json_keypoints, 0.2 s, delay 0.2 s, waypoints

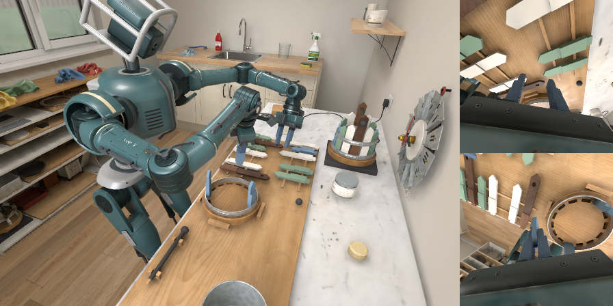R 404 27 1049, -13 28 -95, 51 -80 -31, 7. L 508 237 981, -8 -39 -92, 80 -57 17, 43. Base. Camera 637 -705 1501, -30 80 -53, 93 36 2
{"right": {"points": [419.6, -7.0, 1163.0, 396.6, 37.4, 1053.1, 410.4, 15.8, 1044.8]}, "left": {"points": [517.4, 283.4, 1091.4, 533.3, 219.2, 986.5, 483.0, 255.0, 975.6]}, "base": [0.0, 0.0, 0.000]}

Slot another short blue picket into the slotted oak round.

{"right": {"points": [333.9, -23.6, 1156.7, 321.1, -15.5, 1037.2, 339.4, -23.6, 1036.4]}, "left": {"points": [559.1, 344.1, 1067.9, 575.0, 304.0, 951.6, 558.8, 364.3, 945.6]}, "base": [-0.5, 0.1, 0.000]}
